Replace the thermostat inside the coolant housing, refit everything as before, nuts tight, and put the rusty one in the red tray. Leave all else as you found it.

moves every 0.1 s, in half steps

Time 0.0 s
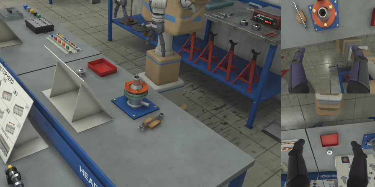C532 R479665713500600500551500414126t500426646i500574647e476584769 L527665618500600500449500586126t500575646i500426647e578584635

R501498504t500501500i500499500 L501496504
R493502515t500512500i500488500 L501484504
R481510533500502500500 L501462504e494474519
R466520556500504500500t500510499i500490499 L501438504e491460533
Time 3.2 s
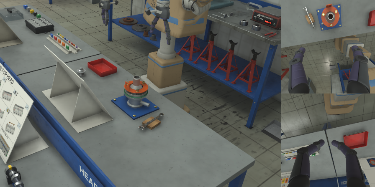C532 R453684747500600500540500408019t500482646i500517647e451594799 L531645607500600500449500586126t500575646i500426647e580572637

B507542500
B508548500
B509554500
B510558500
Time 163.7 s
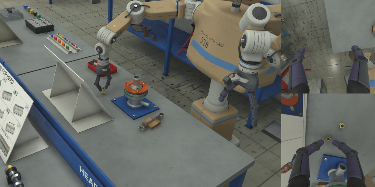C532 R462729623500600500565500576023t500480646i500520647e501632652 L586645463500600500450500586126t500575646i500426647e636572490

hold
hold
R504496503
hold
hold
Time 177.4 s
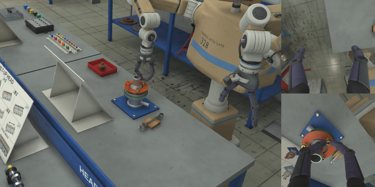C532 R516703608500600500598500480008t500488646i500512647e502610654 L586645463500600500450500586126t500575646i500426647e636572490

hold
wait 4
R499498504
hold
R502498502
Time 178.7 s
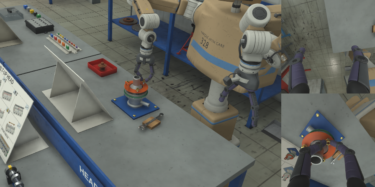C532 R516704608500600500598500480008t500488646i500512647e502611654 L586645463500600500450500586126t500575646i500426647e636572490

R502506502
R502506502
R502506502500504500500
R502504502500522500500
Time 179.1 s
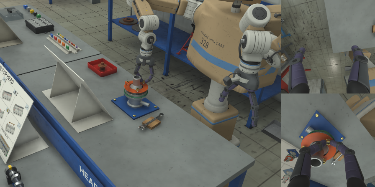C532 R516706608500600500597500477008t500488646i500512647e502612654 L586645463500600500450500586126t500575646i500426647e636572490

R502500502500544500500
R502498502500556500500
R502498502500552500500
R502498502500534502500e501498496
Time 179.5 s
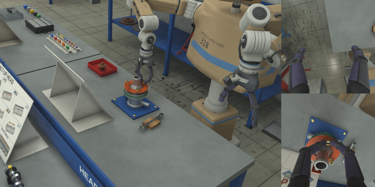C532 R516706608500600500583500444008t500488646i500512646e501614654 L586645463500600500450500586126t500575646i500426647e636572490

hold
hold
hold
R502498502498506500500t500505498i500492497
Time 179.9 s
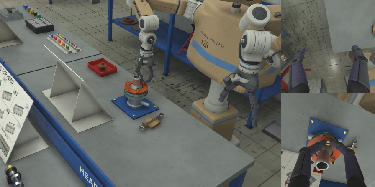C532 R516706608500600500581500442008t500488646i500512646e502613654 L586645463500600500450500586126t500575646i500426647e636572490

R502498502498510500500t500499500i500499500
R502498502500508500500t500498500i500502500
R500494502t500496500i500504500
R498476502t500490500i500510500e504476501
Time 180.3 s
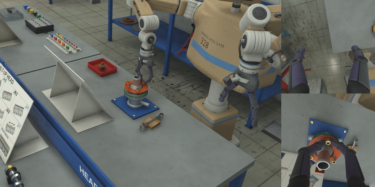C532 R515705608500600500578500438015t500484646i500515647e502613654 L586645463500600500450500586126t500575646i500426647e635572490

R491454504500498500500e511450506
R474434507500494500500
R458428508500490500500t500499500
R458438508500492498500
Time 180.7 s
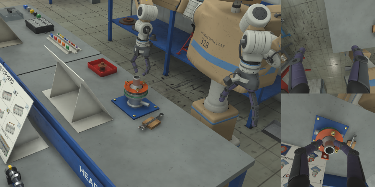C532 R509692609500600499581500441030t500476646i500523647e504603658 L587645463500600500450500586126t500575646i500426647e636572490

R468456506500494498500e511470508
R483476505e508478500
hold
R502496502
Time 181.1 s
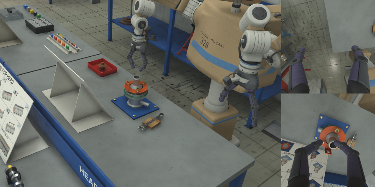C532 R506688609501600500582499443030t500477646i500523647e505599660 L586645463500600500450500586126t500575646i500426647e635572490

hold
hold
Rt500510502i500498502
Rt500527501i500496506
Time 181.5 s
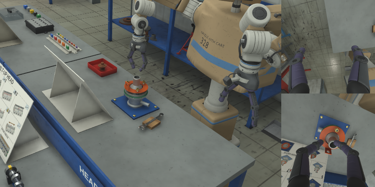C532 R506688609501600500582499443024t500482648i500523648e506599660 L586645463500600500450500586126t500575646i500426647e636572490

Rt500546494i500492508
Rt500549485i500486505
Rt500535484i500488502
Rt500522487i500486499
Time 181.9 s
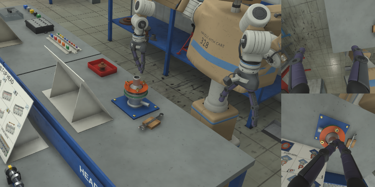C532 R506688609501600500582499443000t500521644i500530657e506599660 L586645463500600500450500586126t500575646i500426647e636572490

Rt500516489i500483499
Rt500514490i500482499
R502502502t500512490i500481499
R504516503t500513489i500482499
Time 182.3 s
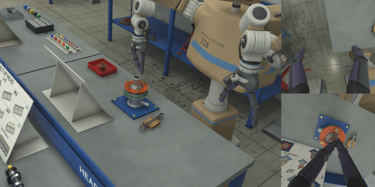C532 R506689609500600500582499443000t500518645i500529658e505599660 L586645463500600500450500586126t500575646i500426647e636572490

R504532503t500515487i500484499
R504550503500498502500t500517486i500489499
R502558502t500517485
R504552503t500520482i500491499
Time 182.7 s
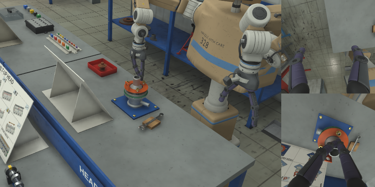C532 R506700609500600500583500444000t500521643i500531658e503605658 L586645463500600500450500586126t500575646i500426647e636572490

R503534505t500515486i500492500
R500516518t500515486i500490500
R500504531t500512488i500489500
R505498534t500513487i500490500
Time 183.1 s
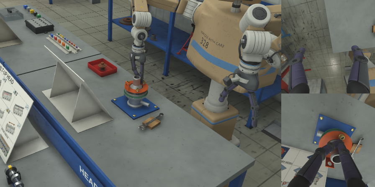C532 R505703611499600498582500443000t500522641i500535658e502608660 L586645462500600500450500586126t500575646i500426647e636572490

R518500534t500515485i500491500
R530500531t500511489i500478498
R538500514t500514486i500479498
R528498491t500515486i500485499
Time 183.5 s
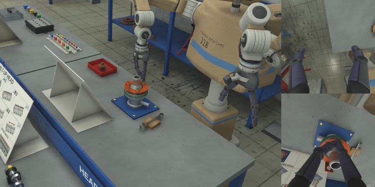C532 R510704616499600499582500443000t500518642i500529658e502608663 L587645464500600500450500586126t500575646i500426647e636572490

R517498475t500514486i500491500
R502498472t500514485i500492500e502494468
R488496471t500515485i500493500
R475496481t500515486i500485499
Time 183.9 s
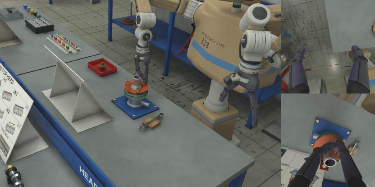C532 R510704610500600500583500444000t500521638i500535658e503608657 L587645463500600500450500586126t500575646i500426647e635572490

R470498498t500512490i500479499
R476498518i500475498
R486498530t500512490
R501498533i500483498
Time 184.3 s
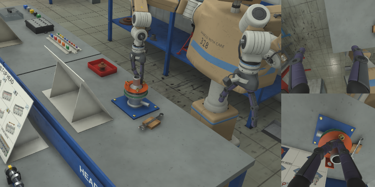C532 R505704612500600500582500443000t500521639i500530658e502608660 L586645462500600500450500586126t500575646i500426647e636572490

R516498534i500481497
R525498517t500512490i500489499
R528498504i500488499
R523498488
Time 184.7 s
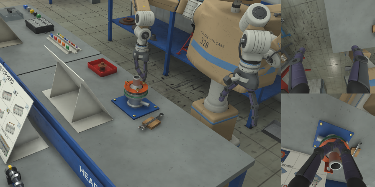C532 R510704616500600500583500444000t500522639i500531657e502608662 L586645463500600500450500586126t500575646i500426647e636572490

R515498477
R504498472t500509491
R490496471t500511490
R475496481t500510491i500483498
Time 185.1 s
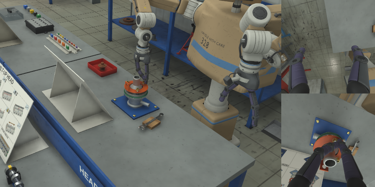C532 R510704611500600500583500444000t500524637i500535658e502608657 L587645463500600500450500586126t500575646i500426647e635572490

R470498496i500478497
R474498515t500509493i500474496
R484498529i500473496
R501498535t500507494i500478496
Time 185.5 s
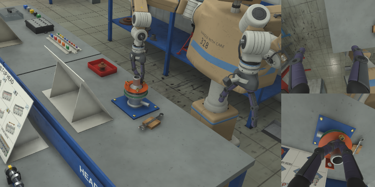C532 R505704612500600499582500443000t500523638i500530657e502609660 L586645463500600500450500586126t500575646i500426647e635572490

R514498529t500509492i500485498
R525498519t500512489i500484498
R528498504t500508492i500487500
R525498489t500509492i500484499
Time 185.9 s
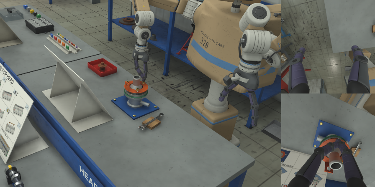C532 R510704616499600500583500444000t500523638i500530657e502609663 L586645463500600500450500586126t500575646i500426647e636572490

R517498477t500509491i500485499e500496471
R504498470t500509491i500487500e502492468
R490496471t500510490e501500476
R475496481t500509491i500483499e500502488
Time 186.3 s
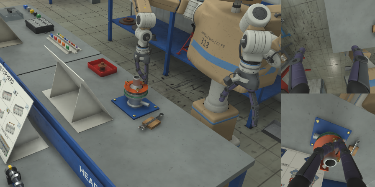C532 R510704611500600500583500444000t500523637i500536658e503608657 L587645463500600500450500586126t500575646i500426647e635572490

R472498496t500510491i500478498
R480498506t500509492i500474497
R492498509i500473496
Rt500508493i500481497
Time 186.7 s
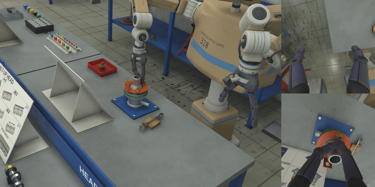C532 R507704610500600500582500443000t500523638i500530657e503608658 L586645463500600500450500586126t500575646i500426647e636572490

Rt500510492i500487498
Rt500509493i500487498
Rt500510493i500485498
Rt500510492i500487499
Rt500507494i500484498
R503498505t500507493i500487499
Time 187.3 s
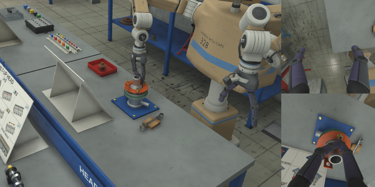C532 R506704610499600500582500443000t500524637i500531657e502608658 L586645463500600500450500586126t500575646i500426647e636572490

R499498514t500509491i500484499
R497498524t500507493i500487500
R504498531t500507493i500482498
R516498534t500507494
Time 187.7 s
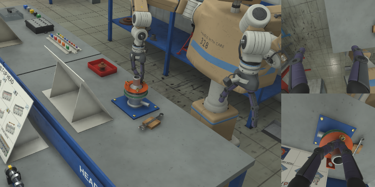C532 R506704613499600499582500443000t500523638i500530657e502608661 L586645462500600500450500586126t500575646i500426647e636572490

R527500528t500510492i500480497
R529498508t500510492i500482498
R525498489t500512489i500487499
R515498477t500508492i500485499
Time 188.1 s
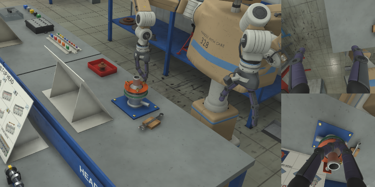C532 R511704615500600500583500444000t500524637i500531657e502608661 L586645463500600500450500586126t500575646i500426647e636572490

R502498470t500509492i500487499
R487498473i500484498
R475496485t500507494i500481498
R471498500t500507494i500477497
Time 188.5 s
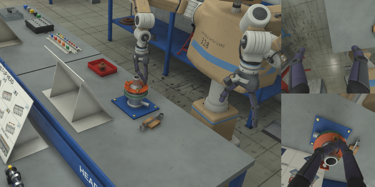C532 R509704610500600500583500444000t500525636i500535657e502608657 L586645462500600500450500586126t500575646i500426647e635572490

R474498517t500508494i500473496
R484498529t500507494i500471495
R499498535t500507494i500472495
R514500531t500507494i500482498
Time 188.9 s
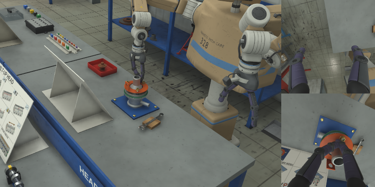C532 R506704614500600500582500443000t500524638i500530656e502609661 L586645463500600500450500586126t500575646i500426647e636572490

R526498522t500508493i500484499
R527498506t500509492i500483498
R523498488i500488500
R517498477t500510491i500485499
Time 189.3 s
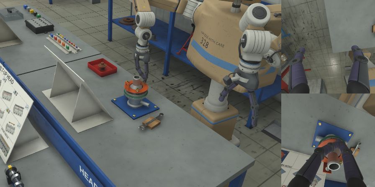C532 R511704615500600500583500444000t500524637i500532657e502609661 L586645463500600500450500586126t500575646i500426647e635572490

R504498472t500507493i500487500
R489496473t500508493i500484499e503492474
R475496483t500508493i500480498e503492486
R470498498t500508493i500476497
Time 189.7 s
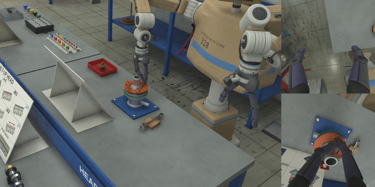C532 R509704610500600500583500444000t500525637i500535657e503608657 L586645462500600500450500586126t500575646i500426647e635572490

R474498515t500507494i500473496
R484498529i500471495
R499498535t500509493i500476496
R514500533i500482497
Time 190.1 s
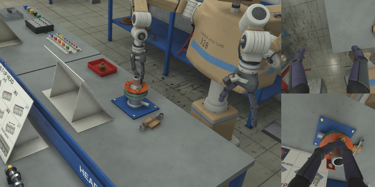C532 R506704614500600499582500443000t500524638i500530657e503608661 L586645463500600500450500586126t500575646i500426647e636572490

R526498522t500508493i500485498
R528498504t500508492i500487499
R523498486t500509492i500487500
R517498475t500507493i500484499
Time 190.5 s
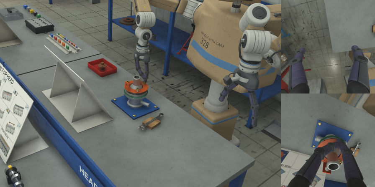C532 R511704615500600500583500444000t500524637i500532657e502608661 L586645463500600500450500586126t500575646i500426647e635572490

R501496474t500509492i500484499
R487496473t500511490i500485499
R475498485t500508493i500483498
R472498498i500479497
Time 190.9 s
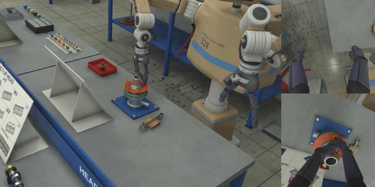C532 R509704610500600500583500444000t500525636i500534657e503608657 L586645462500600500450500586126t500575646i500426647e635572490

R480498508t500508494i500477497
Rt500506495i500478497
Rt500507494i500484498
Rt500508493i500483497
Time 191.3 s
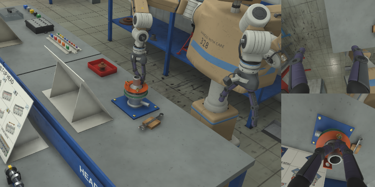C532 R507704610500600499582500443000t500525637i500532656e502608658 L586645463500600500450500586126t500575646i500426647e636572490

Rt500506495i500486498
Rt500508493
Rt500507494i500487499
hold
R503494505i500487500
R503478505t500507493
R501458504i500483498
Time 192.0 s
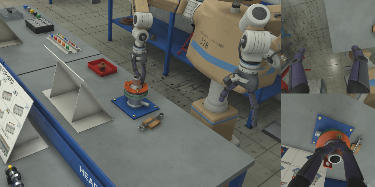C532 R507703610499600500582500443000t500525637i500533657e503607658 L586645463500600500450500586126t500575646i500426647e636572490

R496438501500494500500t500508493i500484498
R487428495500488500500t500507494i500486499
R472444488500476498500t500507495
R457470479502462498500t500506495i500487499e507480475
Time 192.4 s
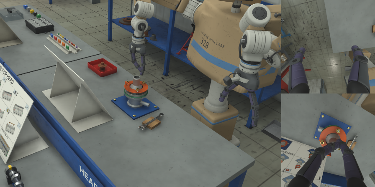C532 R504690609500600499587500451000t500525637i500533657e505600660 L587645463500600500450500586126t500575646i500426647e635572490

R440486472502448500500t500508494i500483498e506486460
R433496468500442502500t500507494i500486498e505494454
R440508474500446502500t500508494i500486498
R451520480500456502500t500506495
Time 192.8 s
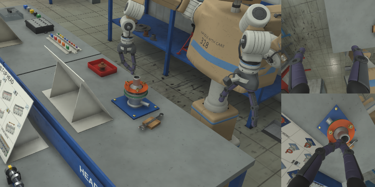C532 R491690602501600500599499488000t500526637i500533656e506599651 L586645463500600500450500586126t500575646i500426647e636572490

R472542488500474502500
R487560495498488502500t500505495i500486499
R498560502
R499542506500498502500
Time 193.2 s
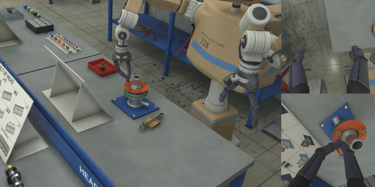C532 R487700600501600500600499501000t500526636i500533656e504606647 L586645463500600500450500586126t500575646i500426647e636572490

R491522514
R485508523e493518515
R488498530
R499498535
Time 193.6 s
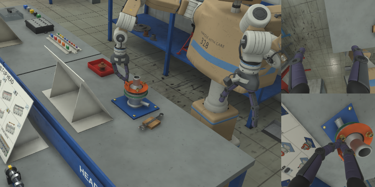C532 R484703603500600499600500501000t500526637i500532656e503609649 L586645462500600500450500586126t500575646i500426647e636572490

R513500537i500485499
R525498526t500506494
R531498508i500488500
R533496490t500508492i500489500
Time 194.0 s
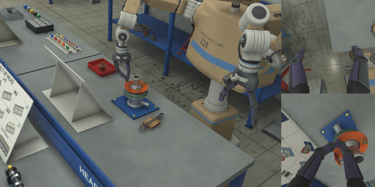C532 R487704608499600500600501501000t500524637i500531656e503608654 L586645463500600500450500586126t500575646i500426647e636572490

R521498476t500508492i500484499
R508498469t500509492i500486499
R492496470i500483498
R480496480t500508493i500479498
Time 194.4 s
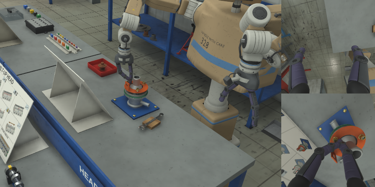C532 R489704603500600501600500502000t500526636i500536657e503609649 L587645463500600500450500586126t500575646i500426647e635572490

R474496497i500476497
R475498513t500504496i500472496
R484498527t500506495i500470495
R497498534t500508494i500473495
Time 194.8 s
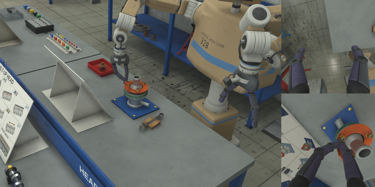C532 R484704604500600500600500501000t500524637i500530657e503609650 L586645462500600500450500586126t500575646i500426647e636572490

R513496527t500510492i500486498
R523496517i500485498
R528498504t500508493i500490500
R531498490t500508492
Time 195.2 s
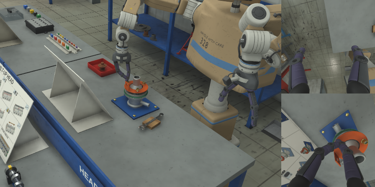C532 R487704608499600500600501501000t500524637i500531656e503609654 L586645463500600500450500586126t500575646i500426647e636572490

R521498478t500508492i500484499
R510496469t500509492i500485499
R494496470i500482498
R480496480t500510491i500479498
